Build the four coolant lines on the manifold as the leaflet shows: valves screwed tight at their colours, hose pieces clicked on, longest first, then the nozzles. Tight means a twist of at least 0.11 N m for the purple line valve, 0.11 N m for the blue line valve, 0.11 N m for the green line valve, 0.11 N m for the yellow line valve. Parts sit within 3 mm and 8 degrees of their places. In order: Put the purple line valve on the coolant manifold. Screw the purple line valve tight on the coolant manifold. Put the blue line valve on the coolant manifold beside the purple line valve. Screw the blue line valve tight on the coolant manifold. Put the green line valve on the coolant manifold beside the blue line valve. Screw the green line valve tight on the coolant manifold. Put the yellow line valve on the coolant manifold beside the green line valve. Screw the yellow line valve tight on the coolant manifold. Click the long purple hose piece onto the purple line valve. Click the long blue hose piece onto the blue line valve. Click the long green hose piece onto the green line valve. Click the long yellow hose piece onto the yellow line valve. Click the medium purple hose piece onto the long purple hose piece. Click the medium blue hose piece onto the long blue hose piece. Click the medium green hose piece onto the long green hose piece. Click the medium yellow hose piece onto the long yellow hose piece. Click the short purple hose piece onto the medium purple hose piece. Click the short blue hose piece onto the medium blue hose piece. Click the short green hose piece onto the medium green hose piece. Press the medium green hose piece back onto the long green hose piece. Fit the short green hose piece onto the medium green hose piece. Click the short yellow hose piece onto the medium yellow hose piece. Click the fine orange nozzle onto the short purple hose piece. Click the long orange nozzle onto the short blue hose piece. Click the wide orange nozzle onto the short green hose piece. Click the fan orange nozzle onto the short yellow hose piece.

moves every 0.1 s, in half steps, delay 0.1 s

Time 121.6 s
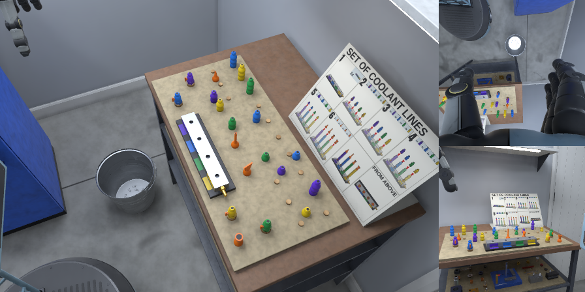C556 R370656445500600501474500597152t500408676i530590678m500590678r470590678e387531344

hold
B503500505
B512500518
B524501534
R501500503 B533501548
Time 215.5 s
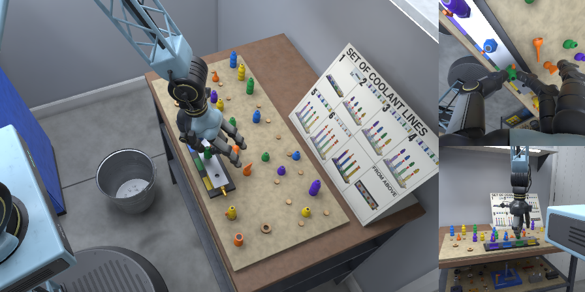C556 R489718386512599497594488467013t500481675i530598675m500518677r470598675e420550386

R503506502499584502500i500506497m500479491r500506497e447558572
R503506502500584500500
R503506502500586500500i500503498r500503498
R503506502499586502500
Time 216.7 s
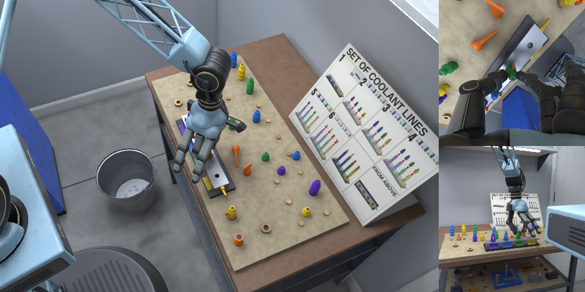C556 R490718385494599489445487417014t500481675i530608669m500518677r470607670e404579414

R503504500
Ri500502499r500502499
Rt500505498i500501500m500489496r500501500
Rt500501500i500499500m500498500r500499500
R503502500t500499500i500498501m500501500
R503500500r500499500
R503496500500494500500t500499500
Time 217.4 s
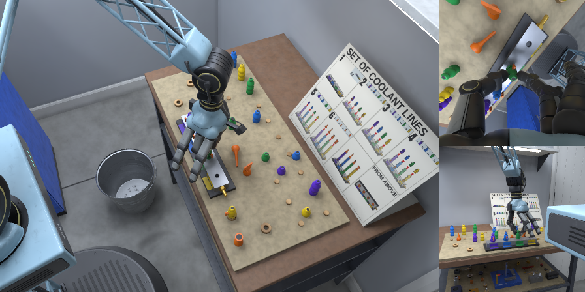C556 R490718386494599490442488419016t500481675i530608669m500520678r470607669e404579414

R503486500500480500500t500498500m500501500
R499480502498458499500t500496500m500503500e486478489
R495484506498430499500t500493500i500508495m500506500r500507496e482470484
R494492508497410500500t500493500i500511493r500512492e489462477
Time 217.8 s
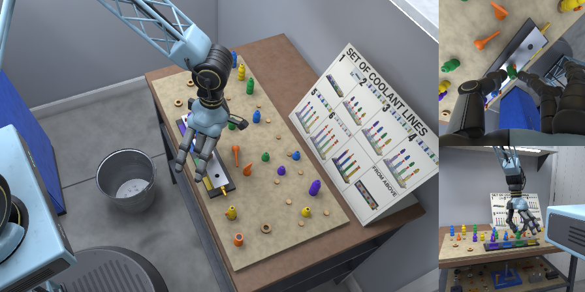C556 R490716386496599488456488411020t500478675i530608669m500522678r470608669e403576413

R495496506497404500500i500513491r500513491e496458472
R494498505497406500500i500509493r500509493e501454468
R493500502498410499500r500505496e508450462
R497500500501412498500i500503497r500503497
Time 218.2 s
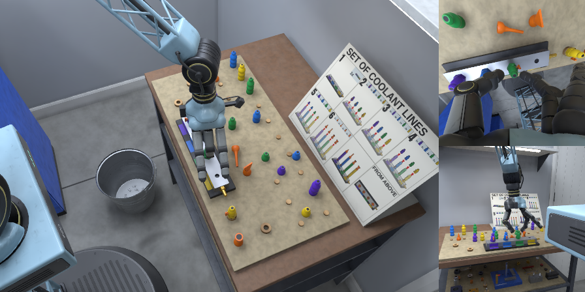C556 R489715387504599486525486404031t500472675i530621660m500527678r470621660e402567407

R498500496500414500500
R498498496500416500500
R497500498501416498500
R498498496501420498500
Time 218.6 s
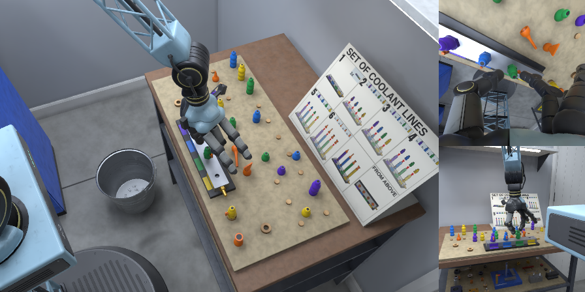C556 R489715387511599491579486440032t500471675i530624657m500527678r470624657e409555395

R499498494501424498500
R500498497500426500500
R501500496500430500500
R501500496500432500500
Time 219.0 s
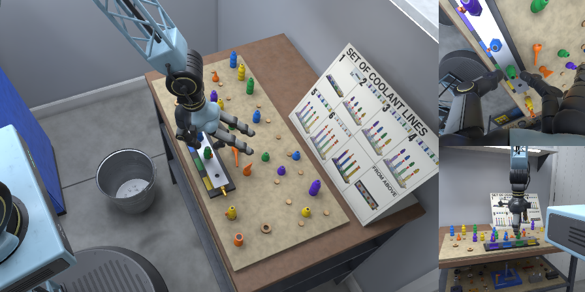C556 R488715387515599499599485496032t500471675i530624657m500527678r470624657e421545380

R501498496502434501500
R501498496502434501500
R502500497502434501500
R502500497502434501500
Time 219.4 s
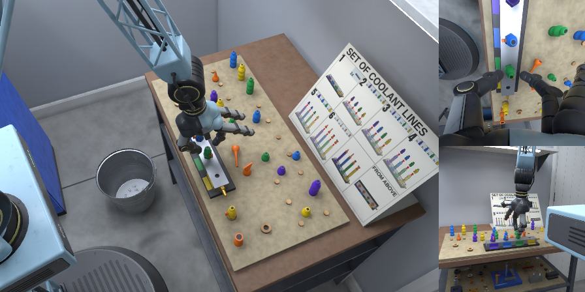C556 R489715387513599506588485545032t500471675i530624657m500527678r470624657e433541366

R502500497500432500500
R501500496500428500500
R502500497502426501500
R505500496502418501500e548504446
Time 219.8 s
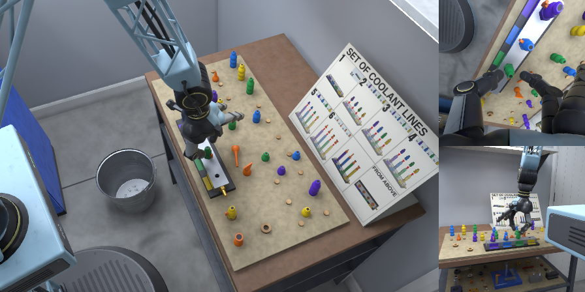C556 R489715387508599511552486584032t500471675i530624657m500527678r470624657e443540354

R502500497500410503500
R503500500500402503500
R506500499502398501500
R504500498502394501500
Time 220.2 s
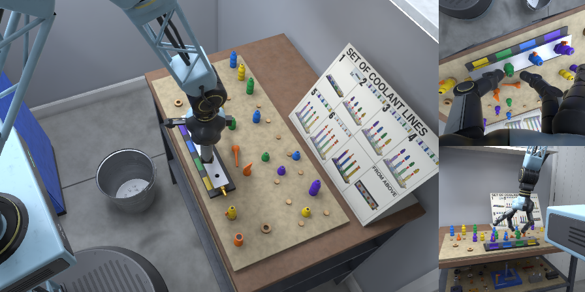C556 R489715387498599514487486598032t500471675i530624657m500527678r470624657e453541343

R502500501500394500500
R503500502500394500500
R502502501499394502500
R502502501499394502500e531522488
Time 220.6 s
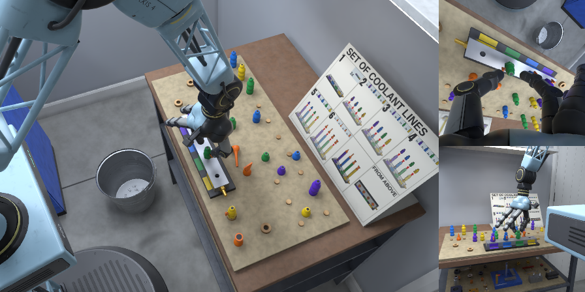C556 R489714387489599508420486558032t500471675i530624657m500527678r470624657e462545335

R502500504500394500500
R499508504500408500500
R502522501499434502500
R499530502499462502500
